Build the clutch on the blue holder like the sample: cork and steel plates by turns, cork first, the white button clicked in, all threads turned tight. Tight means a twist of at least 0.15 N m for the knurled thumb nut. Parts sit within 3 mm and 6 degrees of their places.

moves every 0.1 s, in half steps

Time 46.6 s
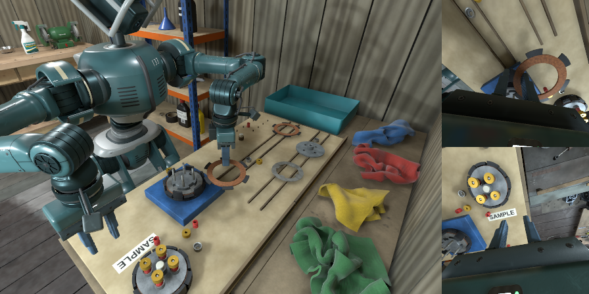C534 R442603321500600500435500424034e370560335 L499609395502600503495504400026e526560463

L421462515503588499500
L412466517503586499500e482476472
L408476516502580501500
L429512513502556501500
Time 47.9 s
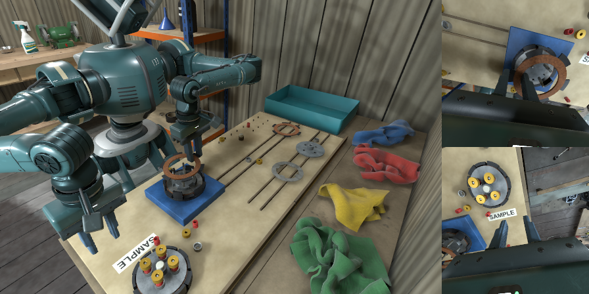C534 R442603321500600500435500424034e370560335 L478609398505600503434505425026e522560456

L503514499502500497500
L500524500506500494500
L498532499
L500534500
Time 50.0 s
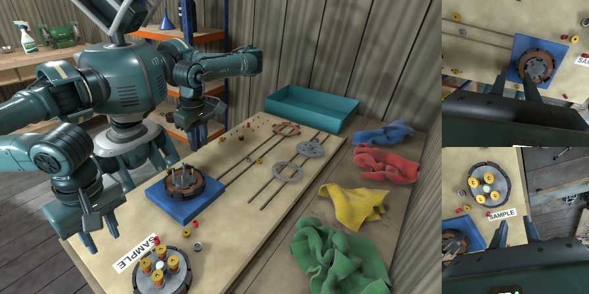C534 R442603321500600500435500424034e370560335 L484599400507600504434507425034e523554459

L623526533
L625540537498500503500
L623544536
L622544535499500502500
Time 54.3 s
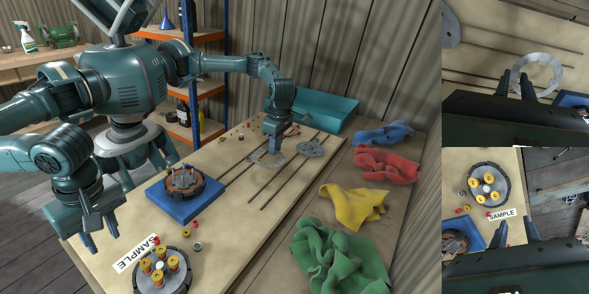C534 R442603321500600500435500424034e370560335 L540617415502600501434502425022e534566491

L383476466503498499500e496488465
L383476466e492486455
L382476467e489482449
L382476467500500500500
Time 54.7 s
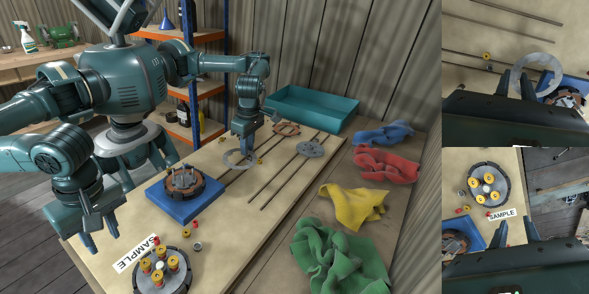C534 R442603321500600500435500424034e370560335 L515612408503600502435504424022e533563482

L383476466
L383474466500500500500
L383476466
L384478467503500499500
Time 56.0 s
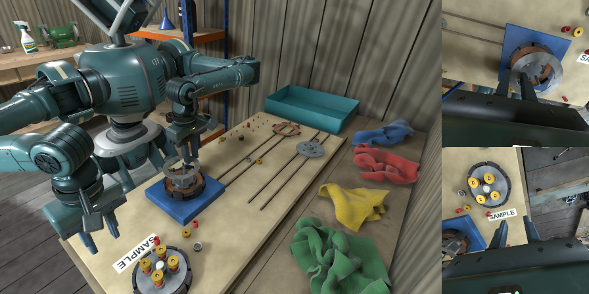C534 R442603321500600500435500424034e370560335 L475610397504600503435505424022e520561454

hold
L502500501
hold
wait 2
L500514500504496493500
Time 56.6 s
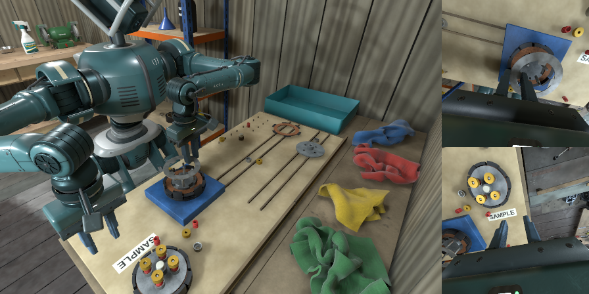C534 R442603321500600500435500424034e370560335 L475610397504600503435505424022e520561454

L499528502507496488500
L499536502
L500534500
L502532501500498500500
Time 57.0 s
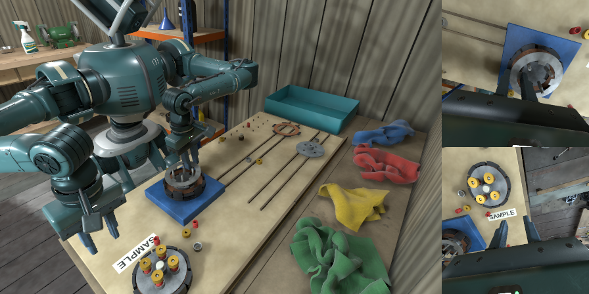C534 R442603321500600500435500424034e370560335 L475616397510599507437512424022e519563451

L500528500
L500522500
L500516500
L500510500496500502500
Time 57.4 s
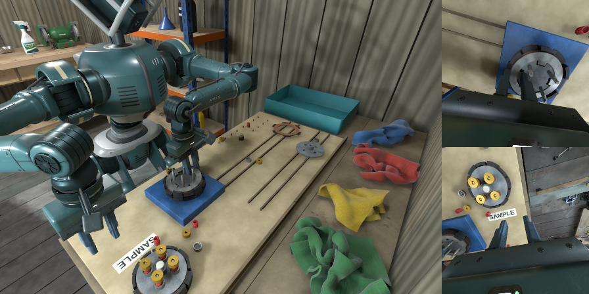C534 R442603321500600500435500424034e370560335 L475621397510599507437512423022e519565451

L498508499495500504510
L500504500496500502509
hold
hold
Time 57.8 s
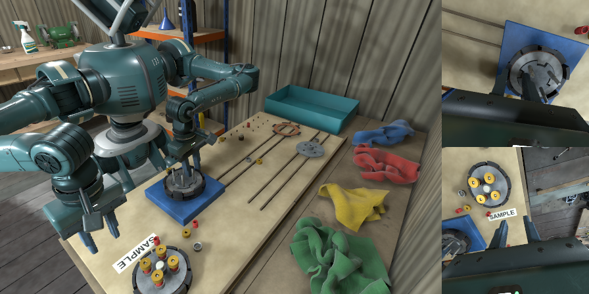C534 R442603321500600500435500424034e370560335 L475622397508600504437509423031e520566453

hold
hold
Re500502500 L498460499e500472500
L500414500499500502507
L510382506499496502500
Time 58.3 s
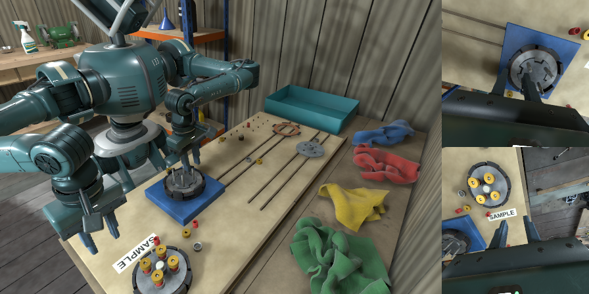C534 R442603321500600500435500424034e370560335 L475614397508600504437508423035e520561453

L525386520500492500500e511426528
L557428544500480500500e529436560
L586478567499470502500e548474593
L603516580501462503500e556510612
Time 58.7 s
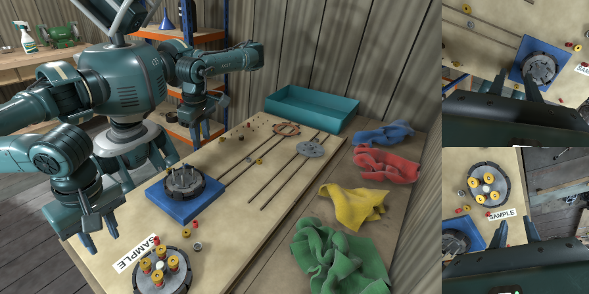C534 R442603321500600500435500424034e370560335 L486599405507600504447507415038e526551465

L607526582501460503500e549520619
L602530582499456502500e538522622
L602530582499452502500
L603530580499448502500
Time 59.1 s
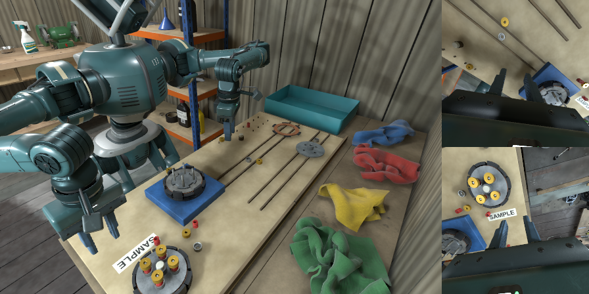C534 R442603321500600500435500424034e370560335 L508604422503600505476505403038e534555490

L605530581499446502500
L605530581498444499500
L605530581498444499500e490514597
L605528581497444501500e484510591
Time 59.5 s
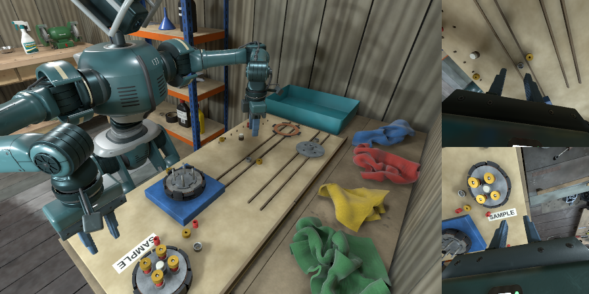C534 R442603321500600500435500424034e370560335 L526610437501600504511504401038e534560512

L605526581497446501500
L605528581498448499500
L605530581498450499500
L605530581498452499500
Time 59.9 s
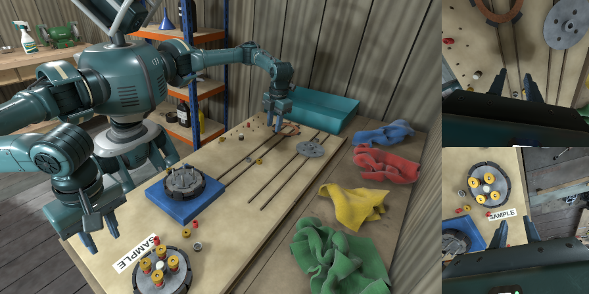C534 R442603321500600500435500424034e370560335 L551616456499600502551502414038e529563527

L605530581499454497500
L603528580499460497500
L601528576498466496500
L584532566499474497500
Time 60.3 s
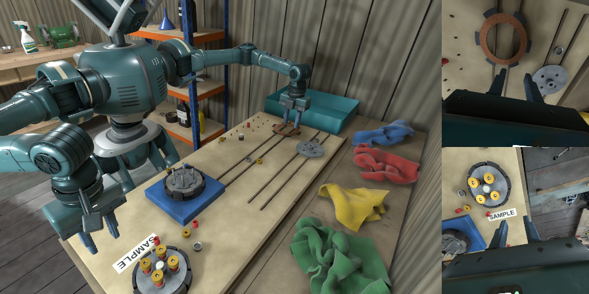C534 R442603321500600500435500424034e370560335 L572623472499600500574501433038e527565533

L562534548499484497500
L534522525500492500500
L512508507
hold
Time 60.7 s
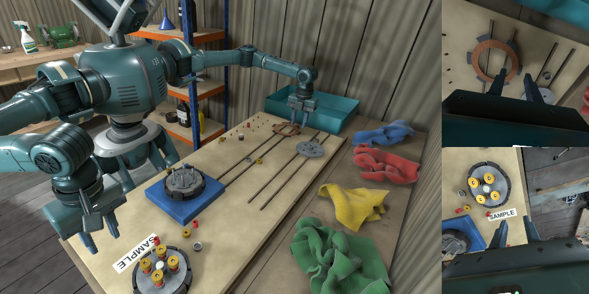C534 R442603321500600500435500424034e370560335 L581627479499600500580500439038e527567532

hold
hold
hold
L502524497500502500500
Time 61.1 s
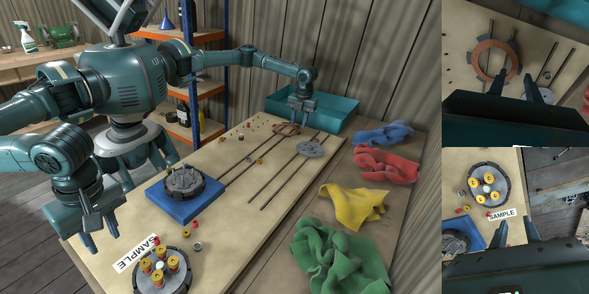C534 R442603321500600500435500424034e370560335 L580627479500600500579500439038e527567532

L501548494499504502500
L501550494501504503500
L501532498
L500516500
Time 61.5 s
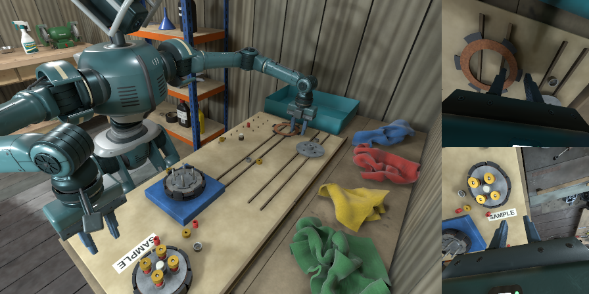C534 R442603321500600500435500424034e370560335 L581636478498600500578502438038e528569530

L500508500
L500504500
hold
L500504500498500499462
hold
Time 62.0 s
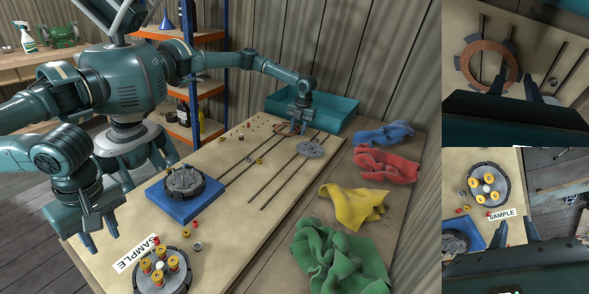C534 R442603321500600500435500424034e370560335 L580636478498600500578502438033e528570530

hold
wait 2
L501504498
hold
hold
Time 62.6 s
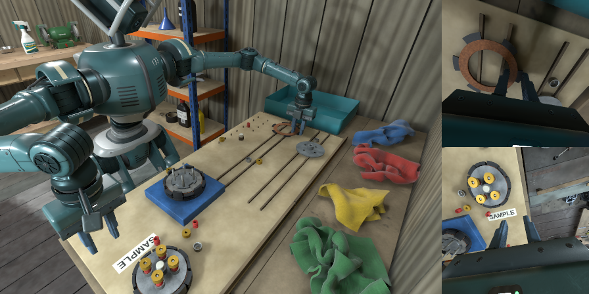C534 R442603321500600500435500424034e370560335 L581636478498600500578501438026e528570530

L498462496
L488422488500498500500e500472507
L460406466500488500500
L427424443500478500500
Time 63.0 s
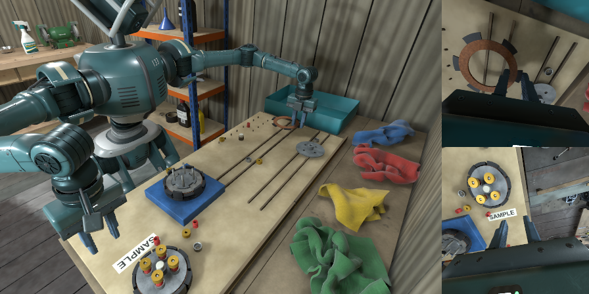C534 R442603321500600500435500424034e370561335 L577624475499600500580501440026e528566531

L407452426498468499500
L397472420497462501500
L391482417499456502500
L391482414499452502500e514490462
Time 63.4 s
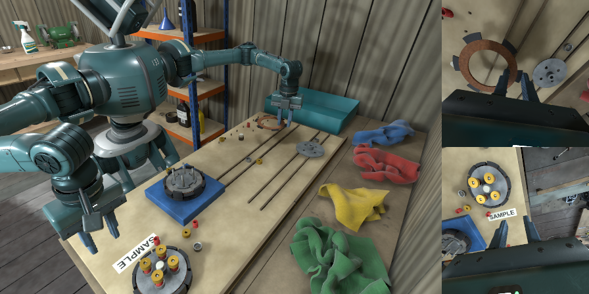C534 R442603321500600500435500424034e370561335 L560617462501600499591499459026e528564530

L391482414498448499500e519488450
L391482414498446499500e520490440
L390484416500444500500e522492426
L390484416500444500500e520488414
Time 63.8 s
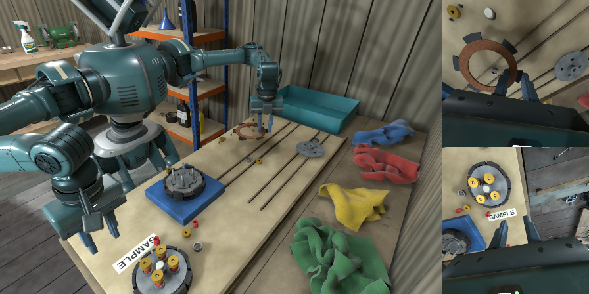C534 R442603321500600500435500424034e370560335 L535613442503600500600497500026e532562518

L391482417500444500500e516488402
L393482418500442500500e509484390
L392480415500444500500e501480383
L391482417501446498500
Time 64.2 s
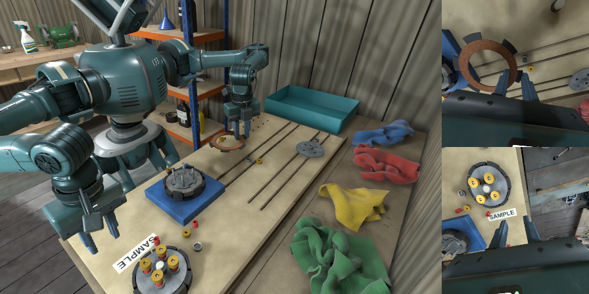C534 R442603321500600500435500424034e370560335 L516610427505600501594495534026e535559496

L393482418501450498500
L393482418500452500500
L393484418500458500500
L395488422500464500500e448482386
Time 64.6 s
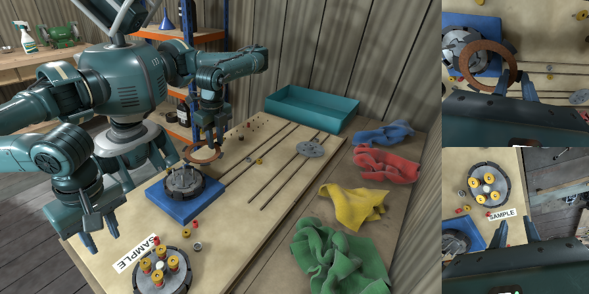C534 R442603321500600500435500424034e370560335 L493606410505600504576493564026e528555469

L417508437500474500500e455492413
L442526457500484500500
L471526478
hold
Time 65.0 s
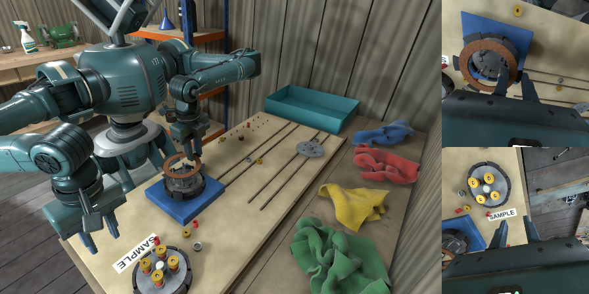C534 R442603321500600500435500424034e370560335 L477609398506600506565492576026e521555455

hold
L502500501499500502500
hold
L501504503499500502500
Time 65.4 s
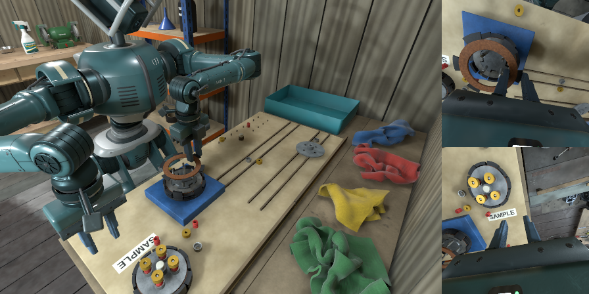C534 R442603321500600500435500424034e370560335 L477609398505600505565493576026e521556455

L501508506499500502500
L502516504503500499500
L502524501508500495500
L500532500
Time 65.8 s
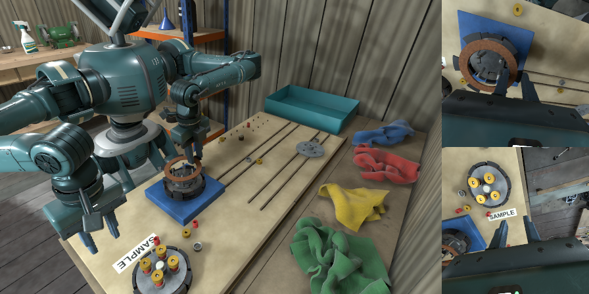C534 R442603321500600500435500424034e370560335 L478612399506600507565491576026e521557455

L500534500
L500532500500500500500
L500530500
L500524500499500502500
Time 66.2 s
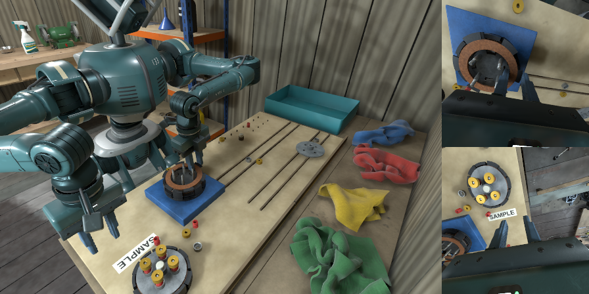C534 R442603321500600500435500424034e370560335 L478619399506599509564489576026e521561454

L500518500496500502500
L499514502491500506500
L500510500490500508510
L500506500494500506508
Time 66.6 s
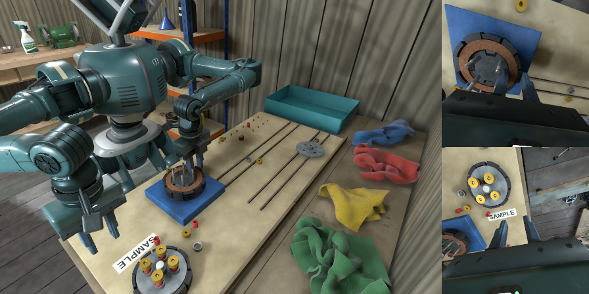C534 R442603321500600500435500424034e370560335 L478622399503600504565495576027e523563457

L500502500
hold
hold
hold
L500458500
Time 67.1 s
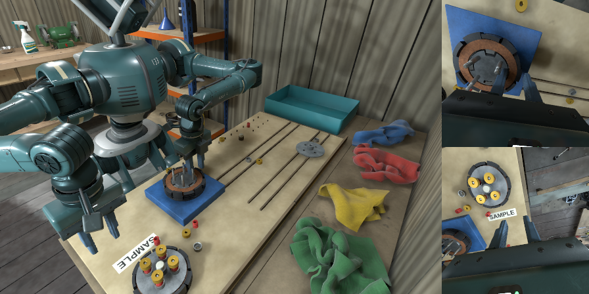C534 R442603321500600500435500424034e370560335 L478622399502600503565497576034e523564457

L502414501500500500503e500448504
L511384505
L526388511500498500500
L563428527500496500500
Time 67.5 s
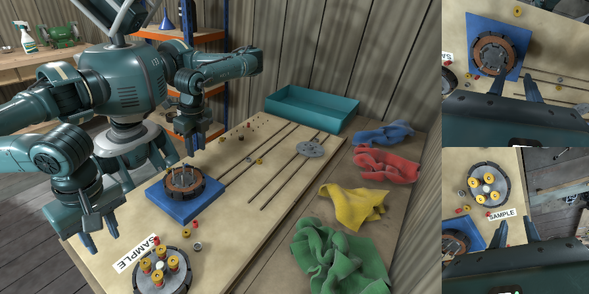C534 R442603321500600500435500424034e370560335 L480602400502600502564497576037e523553460

L598480544500494500500
L619518552499492502500
L622530554500490500500
L622534554500490500500e530522593
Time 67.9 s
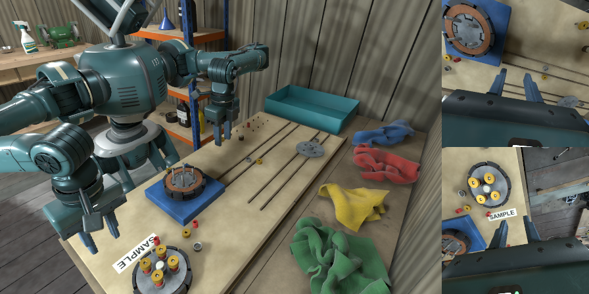C534 R442603321500600500435500424034e370560335 L502602409501600502560498580037e531555477

L620534553500490500500e521518588
L620534553500490500500e514518584
L620534553500488500500e509522573
L620532553498488499500e505518569
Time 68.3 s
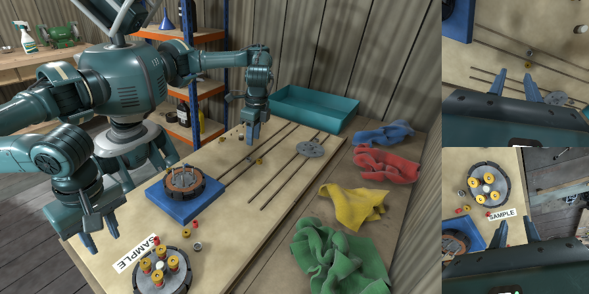C534 R442603321500600500435500424034e370560335 L527609420500600502554499584037e535559495

L620532553499488497500e502514555
L620534553499488497500e500514542
L619532552500490500500e499514532
L619532554498490499500e500512523
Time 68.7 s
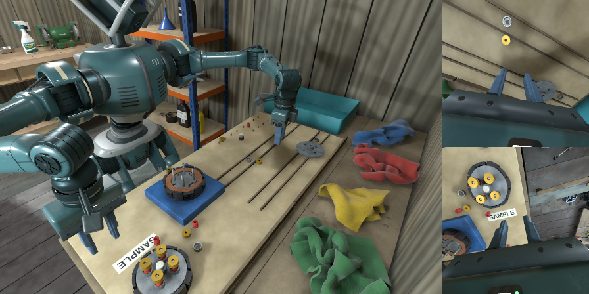C534 R442603321500600500435500424034e370560335 L552616431500600501547499588037e535562504

L619532554498490499500
L620532553499492497500
L615532550501492498500
L594534541
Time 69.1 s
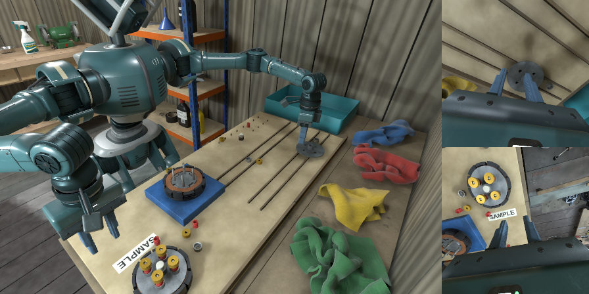C534 R442603321500600500435500424034e370560335 L576622442500600500541500591037e535566505

L568536530
L537524516499498497500
hold
hold
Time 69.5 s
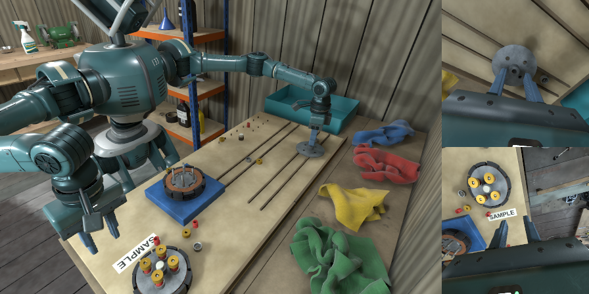C534 R442603321500600500435500424034e370560335 L585627446500600500540500592037e535568502

L499498497
L499500497
L498508496502500501500
L494518494505502503500
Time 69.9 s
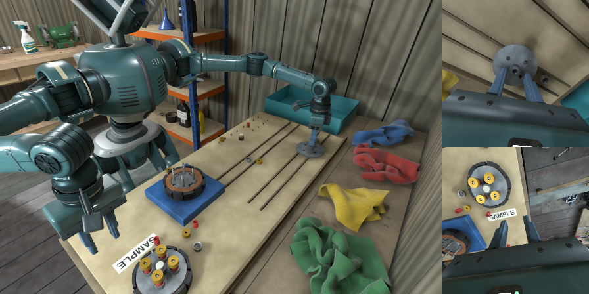C534 R442603321500600500435500424034e370560335 L585627446500600500539500592037e535568502

L496528495
L499532497
L500524500
L499512502
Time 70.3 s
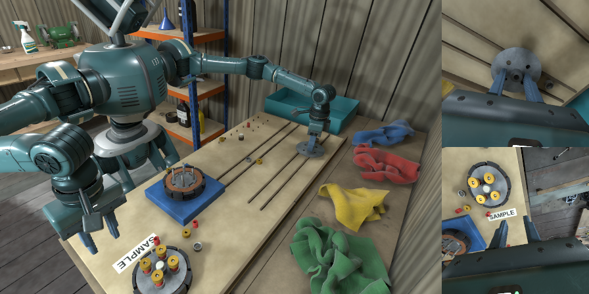C534 R442603321500600500435500424034e370560335 L585633445499600502540498592037e535571500

hold
hold
hold
L500500500500500500463
hold
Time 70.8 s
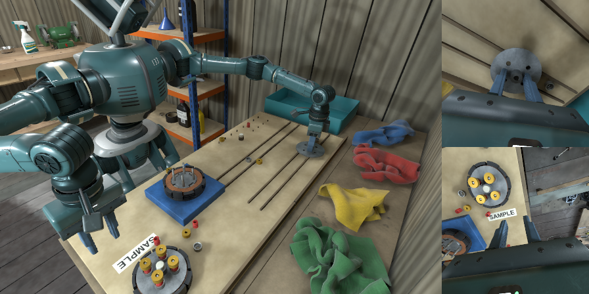C534 R442603321500600500435500424034e370560335 L585634445499600502540498592035e535571500

hold
hold
hold
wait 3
L497460498e502474504
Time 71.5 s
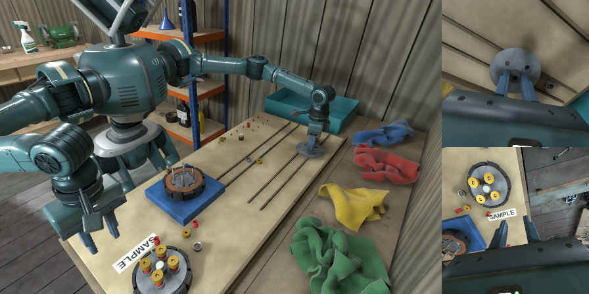C534 R442603321500600500435500424034e370560335 L585634445499600502540498592023e535571500

L486422492
L455408475
L420428458499504502500
L396452448499506502500
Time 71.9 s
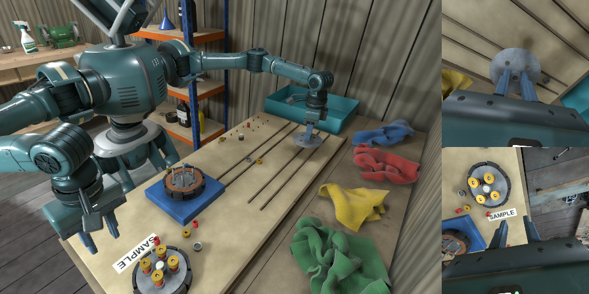C534 R442603321500600500435500424034e370560335 L578620442499600502541498591023e535564503

L383472442499508502500
L378482439500508500500e500492493
L380486440499510502500e501488475
L380484440499510502500
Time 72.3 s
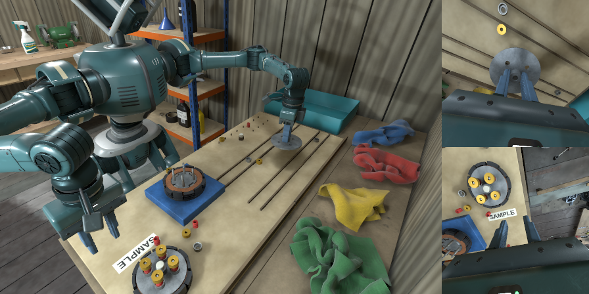C534 R442603321500600500435500424034e370560335 L552614429500600502547498588023e535562502

L378486439501510503500
L378484439499512502500
L378484439499512502500
L380484440500512500500e490484428
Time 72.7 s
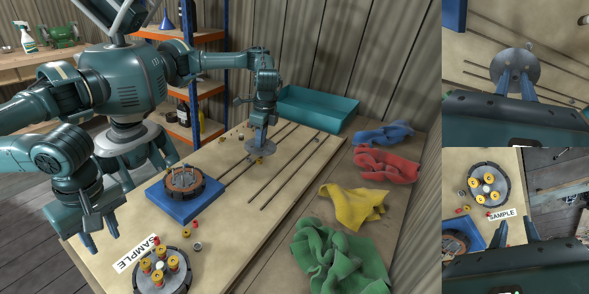C534 R442603321500600500435500424034e370560335 L527611417500600502553499584023e534561491

L380484440500510500500
L380484440500510500500
L380482440499510502500
L380484440499510502500
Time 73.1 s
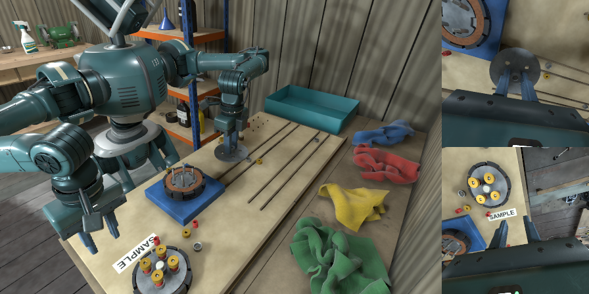C534 R442603321500600500435500424034e370561335 L502607405500600502560498580023e530558473

L381484441499508502500e458484408
L381484441500508500500e449482408
L386490444500508500500e445486414
L408508455
